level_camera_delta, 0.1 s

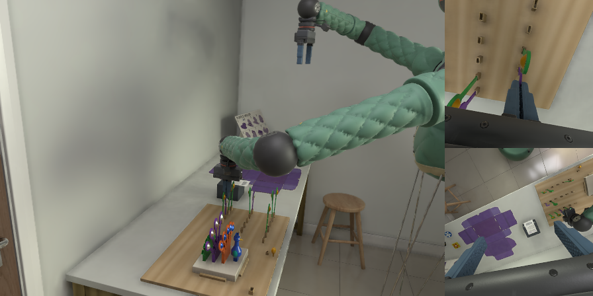R 342 24 1499, 0 100 0, -49 0 -87, 110. L 35 566 1337, -2 100 1, -95 -2 31, 2. Camera 688, 1 26 96, 100 -3 0

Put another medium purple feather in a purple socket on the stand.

R500500500500500500500 L500488500500500500498
